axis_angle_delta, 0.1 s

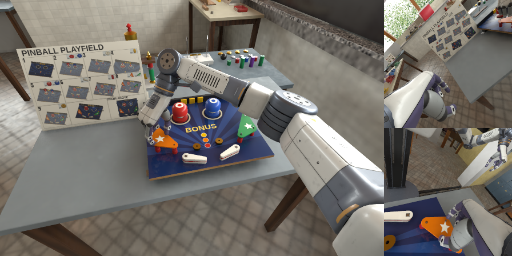R 551 -8 896, -4 -3 -100, -59 81 0, 27, tips 14 17 124, 16 74 125, 7 45 63, -10 43 56, -22 41 51. L 379 443 1007, 0 0 -100, -99 10 0, 18, tips 15 -24 124, 15 -70 125, 6 -44 74, -10 -40 66, -21 -39 59. Base. Head -13 44. Camera 130 -18 1329, 70 -16 -70, -22 -98 0

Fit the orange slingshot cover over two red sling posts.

right position: 0.0 0.0 -0.5; gripper: 1.2; thumb: 0.3 2.0 -0.4; index: 0.2 -1.9 -0.4; middle: 0.0 0.0 0.1; ring: 0.0 -0.1 0.1; little: 0.0 0.0 0.0
left position: 0.0 0.0 0.0; gripper: 1.8; thumb: 0.0 0.0 0.0; index: -0.1 0.0 0.0; middle: 0.0 0.0 0.0; ring: 0.0 0.0 0.0; little: 0.1 0.0 -0.1
base: 0.0 0.0 0.0
